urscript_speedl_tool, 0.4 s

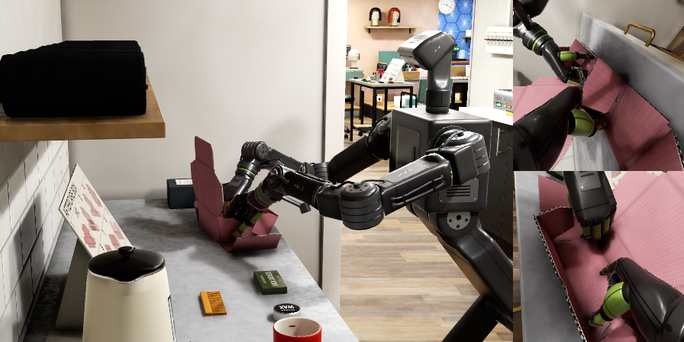R -59 561 1986, -3 100 1, -59 -1 -81, 59, tips 3 -3 124, 13 97 126, 6 45 63, -10 42 56, -22 42 51. L -56 548 1839, -59 80 -13, 21 0 -98, 0, tips 15 -41 124, 19 -53 125, 4 -53 125, -13 -51 122, -28 -50 109. Base. Camera 576, 0 20 98, 100 0 0

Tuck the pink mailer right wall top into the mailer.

speedl(in_tool([-0.001, 0.002, -0.004, -0.01, 0.01, 0.01]), a=5) # right
rq_move(136) # right
set_thumb([0.002, 0.000, 0.000]) # right
set_index([0.002, -0.001, 0.000]) # right
set_middle([0.000, 0.000, 0.000]) # right
set_ring([0.000, 0.000, 0.000]) # right
set_little([0.000, 0.000, 0.000]) # right
speedl(in_tool([0.006, -0.014, -0.004, -0.11, 0.00, -0.17]), a=5) # left
rq_move(255) # left
set_thumb([0.000, 0.000, 0.000]) # left
set_index([0.000, 0.000, 0.000]) # left
set_middle([0.000, 0.000, 0.000]) # left
set_ring([0.000, 0.000, 0.000]) # left
set_little([0.000, 0.000, 0.000]) # left
set_base([0.000, 0.000, 0.000])
